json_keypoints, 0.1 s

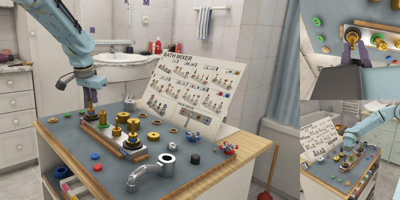R 565 189 923, 20 7 -98, 34 -94 0, 19. Base. Camera 188 -541 1179, 64 70 -30, 75 -66 4
{"arm": {"points": [541.3, 180.8, 1040.8, 558.4, 207.4, 923.4, 571.4, 171.1, 923.4]}, "base": [0.0, 0.0, 0.000]}

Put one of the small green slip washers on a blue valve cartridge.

{"arm": {"points": [540.7, 189.2, 1069.0, 553.2, 223.9, 951.4, 572.3, 170.7, 951.3]}, "base": [-0.3, 0.0, 0.000]}
